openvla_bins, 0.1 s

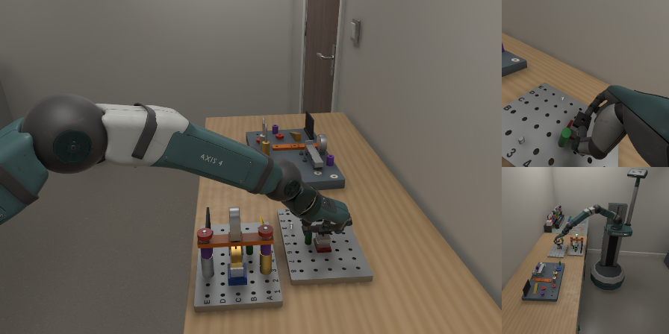R 161 144 872, -2 66 75, 100 -4 6, 13, tips 17 27 106, 17 66 108, 6 45 63. Base. Camera 596, -2 -89 -46

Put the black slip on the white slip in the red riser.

128 129 129 128 128 128 0 128 128 128 128 128 128 128 128 128 128 128 128
